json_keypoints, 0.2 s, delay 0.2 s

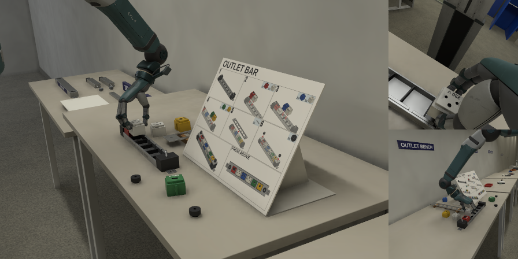R 512 128 914, 0 -27 -96, -100 1 0, 37, tips 16 21 124, 23 74 125, 7 74 125. Base. Camera 61 -1153 1343, 43 84 -32, 88 -47 -6
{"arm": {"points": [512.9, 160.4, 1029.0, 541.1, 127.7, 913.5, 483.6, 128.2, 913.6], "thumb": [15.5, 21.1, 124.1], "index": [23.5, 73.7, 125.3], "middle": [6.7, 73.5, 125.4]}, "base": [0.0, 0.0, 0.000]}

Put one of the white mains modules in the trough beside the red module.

{"arm": {"points": [512.5, 160.6, 1018.4, 533.4, 127.8, 902.9, 490.9, 128.1, 903.0], "thumb": [18.7, 58.1, 110.1], "index": [22.1, 53.6, 120.3], "middle": [5.9, 53.5, 118.4]}}
